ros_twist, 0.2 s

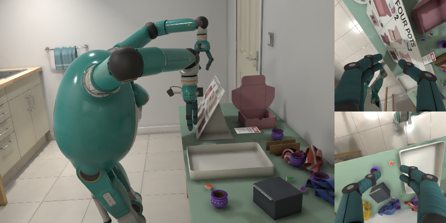R 340 -308 272, 0 0 -100, 26 97 0, 41, tips 0 -29 145, 12 28 147, -12 28 147. L 506 323 361, 0 0 -100, 80 -61 0, 34, tips 0 26 146, 12 -25 146, -12 -25 147. Base. Camera 193 -1363 660, 6 95 -30, 99 -8 -7

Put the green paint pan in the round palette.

right_twist: {linear: {x: 0.000, y: 0.000, z: 0.000}, angular: {x: 0.00, y: 0.00, z: 0.00}}
right_gripper: {position: 0.041}
right_thumb: {thumb_x: 0.000, thumb_y: 0.000, thumb_z: 0.000}
right_index: {index_x: 0.000, index_y: 0.000, index_z: 0.000}
right_middle: {middle_x: 0.000, middle_y: 0.000, middle_z: 0.000}
left_twist: {linear: {x: 0.000, y: 0.000, z: 0.000}, angular: {x: 0.00, y: 0.00, z: 0.00}}
left_gripper: {position: 0.035}
left_thumb: {thumb_x: 0.000, thumb_y: 0.000, thumb_z: 0.000}
left_index: {index_x: 0.000, index_y: 0.000, index_z: 0.000}
left_middle: {middle_x: 0.000, middle_y: 0.000, middle_z: 0.000}
cmd_vel: {linear: {x: -0.008, y: -0.032}, angular: {z: -0.01}}
